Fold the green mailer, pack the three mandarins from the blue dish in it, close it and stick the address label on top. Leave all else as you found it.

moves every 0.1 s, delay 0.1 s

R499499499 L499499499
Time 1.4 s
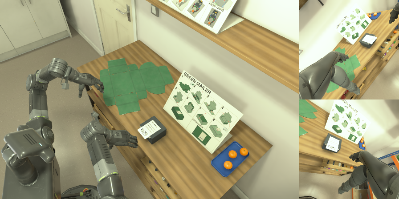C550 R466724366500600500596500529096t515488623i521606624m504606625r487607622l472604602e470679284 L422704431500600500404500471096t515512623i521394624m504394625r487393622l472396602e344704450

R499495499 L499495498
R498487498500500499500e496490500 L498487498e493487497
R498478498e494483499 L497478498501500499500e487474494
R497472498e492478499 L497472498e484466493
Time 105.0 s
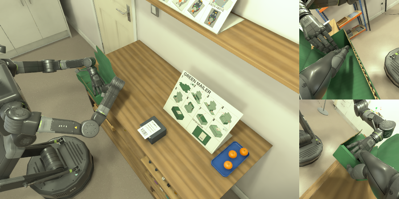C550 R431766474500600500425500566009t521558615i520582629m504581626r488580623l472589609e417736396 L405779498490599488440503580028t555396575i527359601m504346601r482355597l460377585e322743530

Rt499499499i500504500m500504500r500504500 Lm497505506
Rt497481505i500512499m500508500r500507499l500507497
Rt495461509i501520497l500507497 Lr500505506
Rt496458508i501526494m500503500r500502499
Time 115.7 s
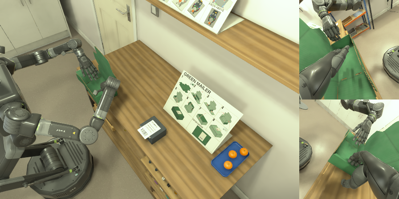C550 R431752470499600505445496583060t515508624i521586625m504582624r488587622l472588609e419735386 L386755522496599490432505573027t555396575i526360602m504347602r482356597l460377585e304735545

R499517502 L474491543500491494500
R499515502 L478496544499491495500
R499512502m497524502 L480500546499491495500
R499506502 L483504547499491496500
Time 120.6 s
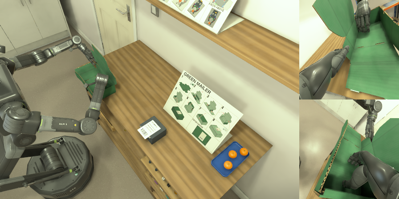C550 R414771498501600502459499591063t511508624i521586625m504585625r488586622l473588609e411744404 L389774565508597479411516542027t555396575i526360601m504347602r482356597l460377585e302736545

Rt505506501i500497500m500499500 Li501496495
Rt505505501 L501499500i501496494
Rt505504501i500499500m500501500 Li501496496
Rt505503501 L501499500
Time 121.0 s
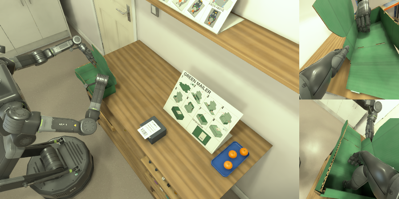C550 R414771498501600502459499591061t510508623i521585625m504584625r488586622l473588609e411744404 L389774565508597479411516542028t555396575i526359600m504347602r482356597l460377585e302736545

Rt505502501 L499499500i500497496
L493499501
L486499501500499500500i500501500
Rt505501501 L483499498500498500500i501500500
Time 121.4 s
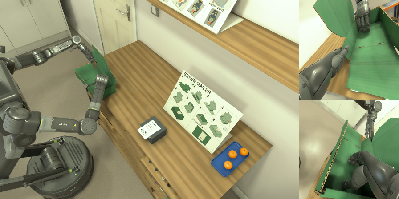C550 R414771498501600502459499591062t510508623i521585625m504585625r488586622l473588609e411744404 L388774565508597479411516542030t555396575i527356596m504347602r482356597l460377585e301736545

Ri500501500 L482500495500498500500i500501501
L483499493500497500500
Ri500501500 L483499491500497500500
L484499488500497500500i501501501e472503501
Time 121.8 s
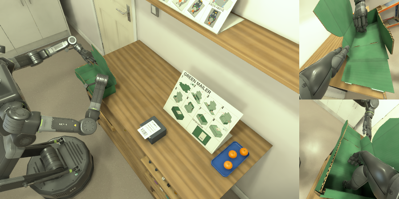C550 R413771498501600502459499591062t510507623i521584625m504585625r488587622l473588609e411744404 L381773564509597479409516539029t555396575i526356596m504347602r482356597l460377585e291739546

L485499487500497500500
L486499486500497500500
L488499484500497500500
L489499482500497500500
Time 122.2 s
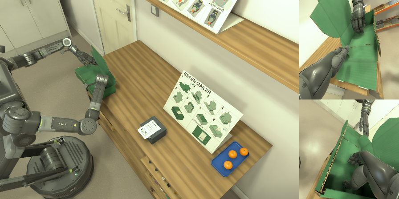C550 R413771498501600502459499591062t510508623i521585625m504585625r488586622l473588609e411744404 L374773559510598480407516534029t555396575i526357597m504347602r482356597l460377585e280740546

L491499481499497500500
L494499480499497500500i502500501
L496499480500497500500
L498500479500497500500i503500500
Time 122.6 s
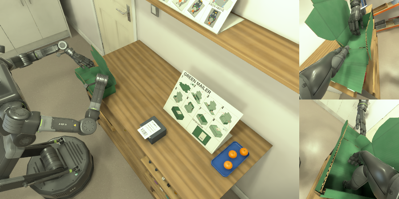C550 R413771498501600502459499591062t510508623i521584625m504585625r488587622l473588609e411744404 L370773551511597480406517529029t555396575i526357597m504347602r482356597l460377585e270742545

L500500479500497500500i503499499
L504500479500497500500i502500499
L506500479500497500500
L508499480500497500500i501499498
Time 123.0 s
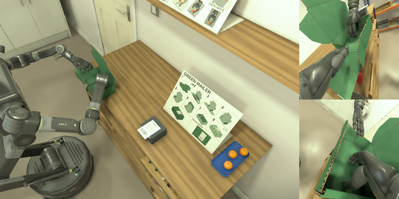C550 R413771498501600502459499591062t510508623i521585625m504585625r488587622l473588609e411744404 L370773542512597481404517524029t555396575i527358599m504347602r482356597l460377585e267743544

L509500480500497501500
L511500481500496500500
L513500483500496500500i500497496m501501501
L515500485500496500500i499497496m502500500
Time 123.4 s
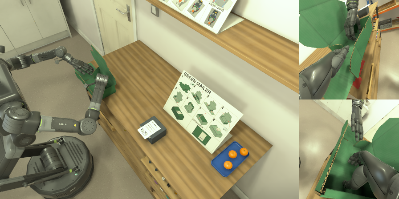C550 R413771498501600502459499591062t510508623i521585625m504585625r488587622l473588609e411744404 L373773536513597482403516520028t555396575i528359600m503347602r482356597l460377585e269744543

L516500486500496500500
L517500488500495500500
L518500491500495500500
L519500494500495500500m501499500
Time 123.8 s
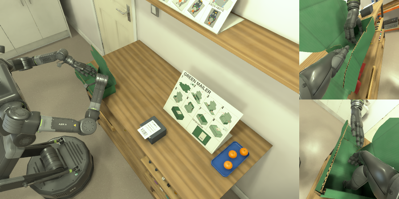C550 R413771498501600502459499591062t510508623i521585625m504585625r488586622l473588609e411744404 L378773530514597482402517513028t555396575i527359600m504348603r482356597l460377585e273747542

L517500495500496500500
hold
L504500499r500501501
Lm499500499
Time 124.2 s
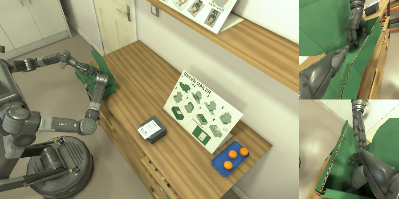C550 R413771498501600502459499591062t510508623i521585625m504585625r488586622l473588609e411744404 L384773528515597483402517508028t555396575i527359600m505347603r483356598l460377585e278749540

hold
hold
L498500501500501501500
L489500505500504501500r499499500
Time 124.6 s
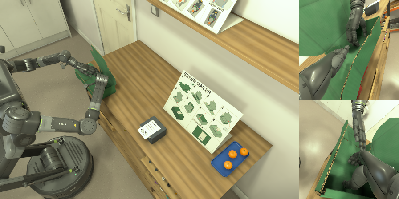C550 R413771498501600502459499591062t510508623i521585625m504585625r488586622l473588609e411744404 L384773528516597483402517508028t555396575i527359600m504347602r483357599l460377585e278749540

L481499509500506501500r499499500
L478499513500506500500m500501501r500498499
L479500515500506500500
L483500518500506500500m500500501
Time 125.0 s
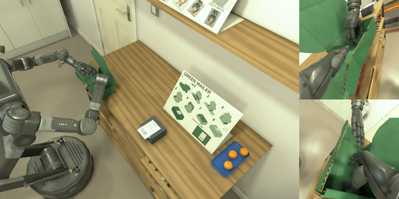C550 R413771498501600502459499591062t510508623i521585625m504585625r488586622l473588609e411744404 L377773531514597482402517515028t555396575i527359600m504347602r482356598l460377585e272746542

L487500519500505501500m500499500r500499498
L491500518500504501500
L493500517500504501500
L496500517500504500500r500499498
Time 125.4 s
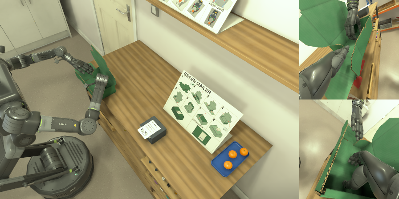C550 R413771498501600502459499591062t510508623i521585625m504585625r488586622l473588609e411744404 L371773539513597482404517522028t555396575i527359600m504347602r483356599l460377585e268743544

L498500517500503500500
L499500517500503500500m500500499
L499499514
hold
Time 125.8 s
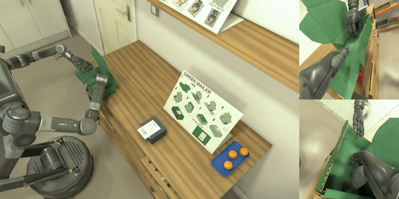C550 R413771498501600502459499591062t510508623i521585625m504585625r488587622l473588609e411744404 L369773546512597481405517526028t555396575i527359600m504347602r483358601l460377585e268742544

L501500502r500497497
hold
Lr500497496
Lr499498497
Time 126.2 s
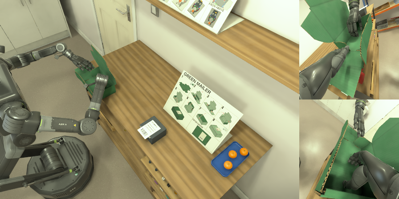C550 R413771498501600502459499591062t510508623i521585625m504585625r488586622l473588609e411744404 L369773548512597481405517527028t555396575i527359600m504347601r483356599l460377585e269741545

Lr500500499
hold
L501501500r500501501
hold
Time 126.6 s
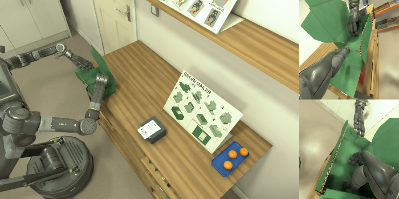C550 R413771498501600502459499591062t510508623i521585625m504585625r488586622l473588609e411744404 L369773548512597481405517527028t555396575i527359600m504347601r482355597l460377585e269741545

hold
hold
L490489507494496503500
L479479513488491505500
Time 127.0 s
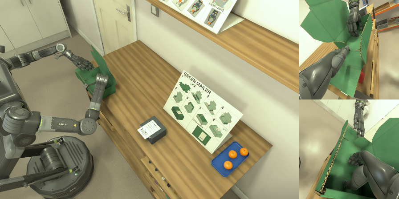C550 R413771498501600502459499591062t510508623i521585625m504585625r488587622l473588609e411744404 L369773548512597480405517527028t555396575i527359600m504347601r482355597l460377585e268742545

L471474514487489505500
L469478507488491505500
L465483497492494504500e463478501
L462489486494496503500
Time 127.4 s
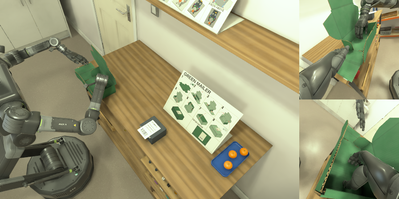C550 R413771498501600502459499591062t510508623i521585625m504585625r488586622l473588609e411744404 L356763552509593465401513511028t555396575i527359600m504347601r482355597l460377585e260736546

L459495477
L459498472e448446493
L463501471e458422497
L471501472e478405501
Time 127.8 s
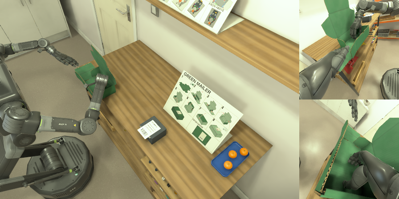C550 R413771498501600502459499591062t509508623i520585625m504585625r488586622l473588609e411744404 L337761541509592462401513508028t555396575i527358600m504347601r482355597l460377585e236711544

L478506473e497415501
L486514470e504450500
L497521467e502495501
L510519474499501500500
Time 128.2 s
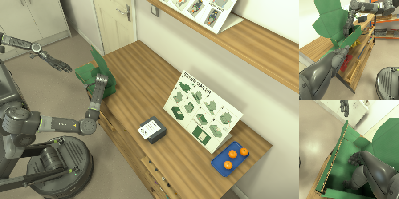C550 R413771498501600502459499591062t509508623i521585625m504585625r488586622l473588609e411744404 L330766528508592462401512508028t555396575i527358600m504347601r482355597l460377585e235690544

L519515486
L521513495500499500500
L516508499
hold
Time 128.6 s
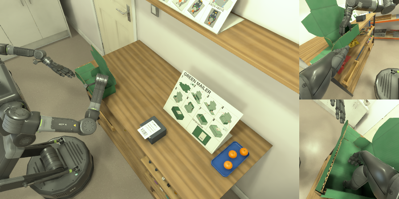C550 R413771498501600502459499591062t509508623i521585625m504585625r488587622l473588609e411744404 L336771524509592462401512508028t555396575i527358600m504347601r482355597l460377585e234712543

hold
hold
L507500504
L513499508499500501500
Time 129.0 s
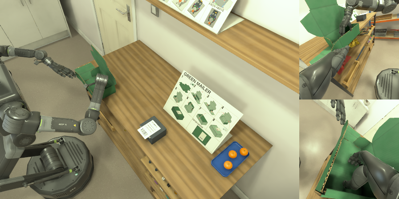C550 R413771498501600502459499591062t509508623i521585625m504585625r488586622l473588609e411744404 L337772524508592462401512508028t555396575i527358599m504347601r482355597l460377585e234716542

L516499512498501501500
L516498513497503502500
L516498513496504502500
L516497512495504502500
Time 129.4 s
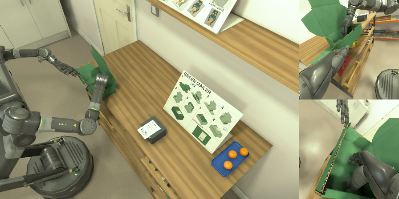C550 R413771498501600502459499591062t509508623i521585625m504585625r488586622l473588609e411744404 L343771529505591458401511511028t555396575i527358599m505347602r483356598l460377585e242728542

L517497511495504503500m500501501
L518497509495505503500m498500501
L519497506495505503500m498499499
L519497504495505504500
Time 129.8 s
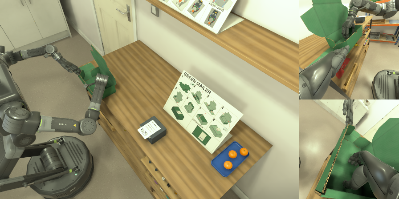C550 R413771498501600502459499591062t509508623i521585625m504585625r488587622l473588609e411744404 L349770532500588452402509516027t555396575i527358599m505349604r482355598l460377585e250734543

L519496501495505504500m498497497
L519497499495505504500
L518497497495505504500m499497497
L517496496495505505500m500500499
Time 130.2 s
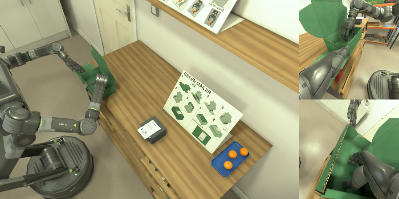C550 R413771498501600502459499591062t509508623i521585625m504585625r488587622l473588609e411744404 L355768532492584446403505523029t555396575i527358599m503347602r482355598l460377585e262739545

L516496495495505505500i500498497m501500499
L515497493495506505500m501500500
L513497491495506505500i501498496m501500500
L511497490495506505500i501497495
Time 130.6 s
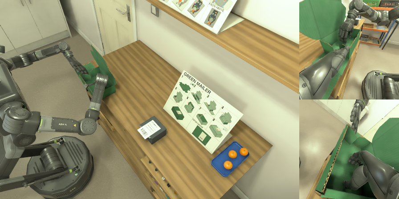C550 R413771498501600502459499591062t509508623i521585625m504585625r488586622l473588609e411744404 L361767530482578441405501530028t555396575i526359600m504346601r482355598l460377585e273741545

L508497489496505505500i502497494
L506497488497505505500i502496494
L504497487497505504500i502498495
L502497488497505504500i502500498
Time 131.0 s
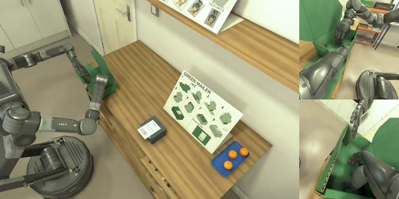C550 R413771498501600502459499591062t509508623i521585625m504585625r488586622l473588609e411744404 L363765525472573438407496537029t555396575i526356596m504347602r482355598l460377585e281742545

L499497487496505505500
L498497488497504505500i502500499
L499498493498503503500i501500500
L500499497i501500500
